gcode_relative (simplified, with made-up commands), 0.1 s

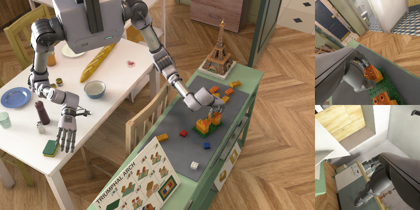R 454 -291 1103, 54 -45 -71, 79 -1 61, 96, tips 15 -12 123, 26 105 124, 5 106 125, -16 106 122, -40 102 103. L 410 514 887, 0 -1 -100, 27 -96 1, 41, tips 14 -18 124, 23 -74 125, 5 -74 125, -12 -42 56, -28 -39 51. Base. Camera 1493 -302 2356, -63 27 -72, 42 91 -3

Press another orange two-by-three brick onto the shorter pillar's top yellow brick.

T2 G91 G1 X-1.0 Y0.8 Z0.0 A0.0 B0.0 C0.0 S26.4
